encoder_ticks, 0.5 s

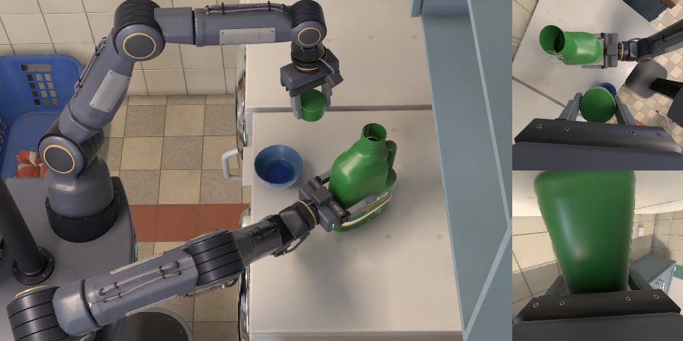R joints -19 83 10 73 -13 -55 -21, 668 196 127, 83 56 2, -56 83 -1, 90. L joints -14 33 -24 61 -1 83 112, 567 263 320, 5 -10 -99, -89 -47 0, 57. Torso joints 583. Camera 519 -836 1719, -4 56 -83, 100 1 -4
1831,2998,2161,2874,1897,1426,1804,90,1888,2428,1780,2739,2037,2997,3319,57,583

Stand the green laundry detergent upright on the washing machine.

1838,3003,2158,2901,1888,1387,1803,81,1912,2561,1788,2538,2123,3012,3475,47,584
